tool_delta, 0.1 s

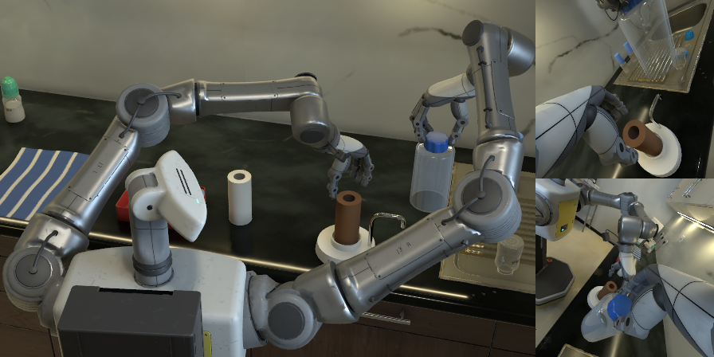R 346 929 1445, 0 100 0, -95 0 33, 38, tips 14 25 134, 24 80 136, 6 79 135, -11 72 131. L 175 1085 1491, 0 100 0, -76 0 -66, 68, tips 12 -9 134, 25 -93 135, 6 -93 135, -11 -94 131. Base. Camera 1271, 0 58 81, 100 0 0

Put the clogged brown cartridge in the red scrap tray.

R500500499500500500485t503543482i498469490m500484495 L500499517500500500494t501495500i500504500m500504500r500503500 B500500500
